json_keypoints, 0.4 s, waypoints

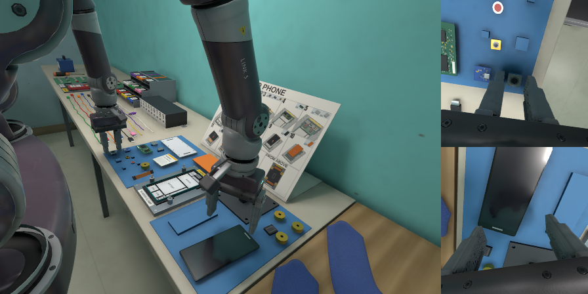R 414 -175 63, 0 0 -100, -41 91 0, 86. L 318 325 26, 0 0 -100, -100 0 0, 30. Base. Camera 137 -439 421, 58 67 -46, 78 -62 8
{"right": {"points": [414.4, -175.4, 183.1, 436.1, -223.3, 62.9, 392.2, -126.7, 63.3]}, "left": {"points": [318.3, 325.5, 146.3, 292.8, 325.5, 26.3, 343.0, 325.3, 26.2]}, "base": [0.0, 0.0, 0.000]}

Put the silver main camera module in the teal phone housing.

{"right": {"points": [414.4, -175.5, 183.1, 436.1, -223.3, 62.9, 392.2, -126.7, 63.4]}, "left": {"points": [318.7, 325.3, 140.6, 293.3, 325.4, 20.7, 343.5, 325.2, 20.6]}, "base": [-0.1, 0.2, 0.000]}
